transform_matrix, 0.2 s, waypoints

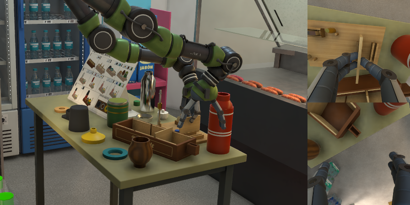R 630 -57 161, 0 0 -100, 100 0 0, 126, tips 0 -75 146, 12 74 147, -12 74 147. L 655 232 85, 0 0 -100, 45 -89 1, 0, tips 0 9 145, 12 -8 147, -12 -8 147. Base. Camera 250 -1534 666, 14 95 -28, 99 -13 5
right matrix: 0.000 1.000 -0.003 0.630 1.000 0.000 -0.001 -0.057 -0.001 -0.003 -1.000 0.161; gripper: 0.126; thumb: 0.000 -0.075 0.146; index: 0.012 0.074 0.147; middle: -0.012 0.074 0.147
left matrix: 0.891 0.454 0.005 0.655 0.454 -0.891 -0.003 0.232 0.003 0.005 -1.000 0.085; gripper: 0.000; thumb: 0.000 0.009 0.145; index: 0.012 -0.008 0.147; middle: -0.012 -0.008 0.147
base: 0.000 0.000 0.000

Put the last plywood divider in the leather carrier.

right matrix: 0.000 1.000 -0.003 0.630 1.000 0.000 0.000 -0.057 0.000 -0.003 -1.000 0.161
left matrix: 0.883 0.469 0.004 0.650 0.469 -0.883 -0.004 0.231 0.001 0.005 -1.000 0.116; thumb: 0.000 -0.004 0.139; index: 0.012 0.003 0.142; middle: -0.012 0.003 0.142
